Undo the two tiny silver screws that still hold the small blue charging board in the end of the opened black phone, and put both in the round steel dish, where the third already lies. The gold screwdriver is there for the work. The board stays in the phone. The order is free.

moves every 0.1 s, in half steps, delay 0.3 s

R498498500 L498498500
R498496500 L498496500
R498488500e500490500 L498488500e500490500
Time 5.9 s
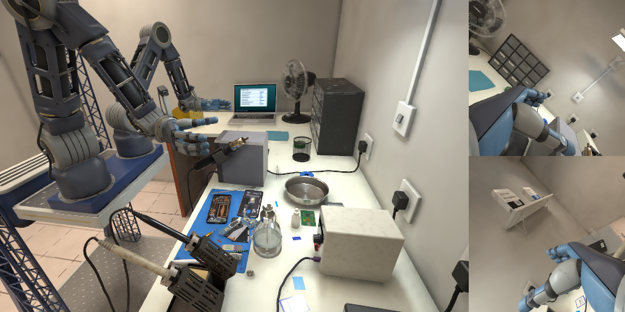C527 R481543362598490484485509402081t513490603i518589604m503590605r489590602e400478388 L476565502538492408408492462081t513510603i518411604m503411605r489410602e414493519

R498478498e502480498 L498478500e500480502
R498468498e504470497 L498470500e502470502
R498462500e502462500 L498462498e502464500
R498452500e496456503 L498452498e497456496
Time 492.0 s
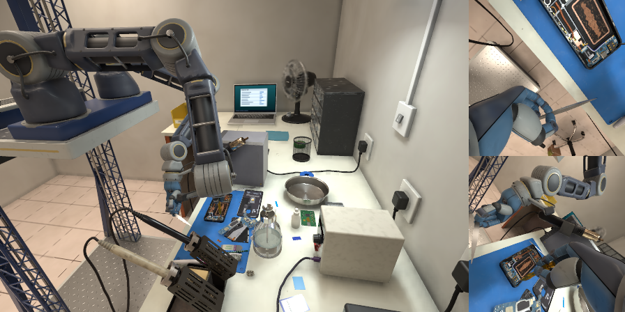C527 R479609388501598520506480598000t520536602i520549606m504540602r491532550e463505399 L438627393496531405504405468000t515468590i516457592m505463555r492465549e464544493

R492500503500586500500e498474498 Le505496495
R495500505500586500500e498476502
R495500505500586500500
R495500507500584500500e499486520
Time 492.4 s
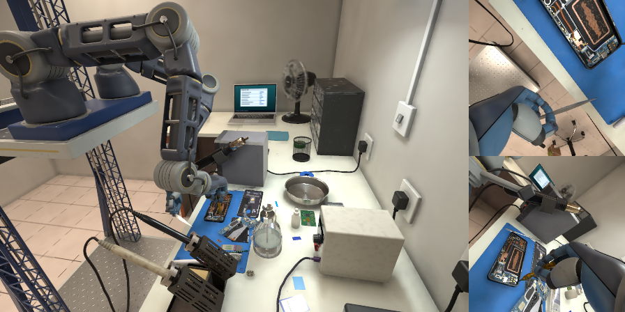C527 R478609388513598514569481570000t520536602i520549606m504540602r491532550e462496397 L439627393496531405504405468000t515468590i516457592m505463555r492465549e464544492

R497500507498584500500
R499500506498586500500
R499500506500586498500
R501500506500586498500
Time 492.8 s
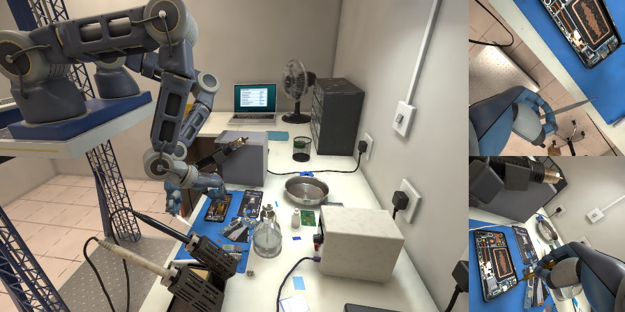C527 R477609389518598505596481522000t520536602i520549606m504540602r491532550e462493399 L438627393496531405504405468000t515468590i516457592m505463555r492465549e464543492

R503500506498586500500
R503500506498586500500
R503500506500586500500
R505500505500586500500
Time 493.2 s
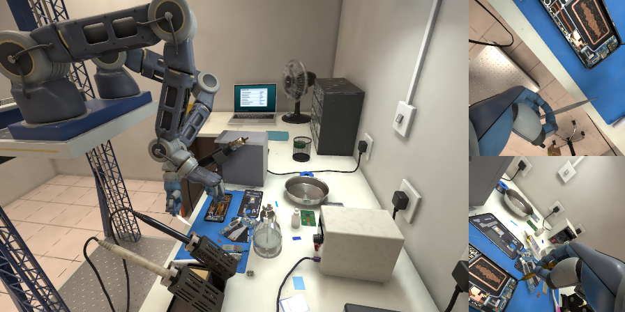C527 R478609390517598491586481453000t520536602i520549606m504540603r491532550e461489410 L438627393496531405504405468000t515468590i516457592m505463555r492465549e464543492

R507500505498586500500
R509500505500586500500e502506498
R507500503500586500500e508516469
R506500501500584500500
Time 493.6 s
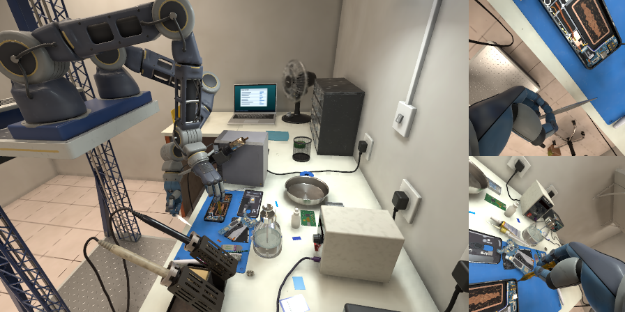C527 R478609390508598482540481411000t520536602i520549606m504540603r491532550e460487418 L438627393496531405504405468000t515468590i516457592m505463555r492465549e464543492

R506500501500576500500
R504500497500564500500
R504500497500548500500
R504500497500534502500
